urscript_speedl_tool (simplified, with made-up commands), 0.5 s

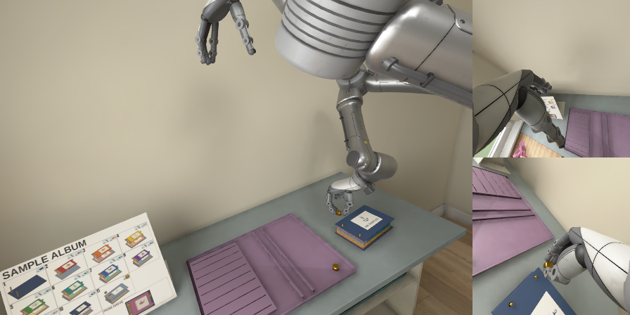R 284 579 716, -3 100 2, -77 -4 64, 14, tips 16 35 134, 25 65 135, 6 66 135, -11 47 60. L -12 -17 619, 0 100 0, 87 0 -49, 104, tips 9 10 133, 25 -112 135, 6 -113 135, -11 -113 131. Base. Camera 690, -7 38 92, 98 18 0

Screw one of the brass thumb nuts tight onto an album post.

right: speedl(in_tool([-0.006, -0.012, 0.017, 0.00, 0.00, -0.04]), a=5)
right: rq_move(255)
right: set_thumb([0.000, 0.000, 0.000])
right: set_index([0.000, 0.000, 0.000])
right: set_middle([0.000, 0.000, 0.000])
right: set_ring([0.000, 0.000, 0.000])
left: speedl(in_tool([0.000, -0.001, 0.001, 0.00, 0.00, 0.00]), a=5)
left: rq_move(0)
left: set_thumb([0.000, 0.000, 0.000])
left: set_index([0.000, 0.000, 0.000])
left: set_middle([0.000, 0.000, 0.000])
left: set_ring([0.000, 0.000, 0.000])
set_base([0.000, 0.000, 0.000])
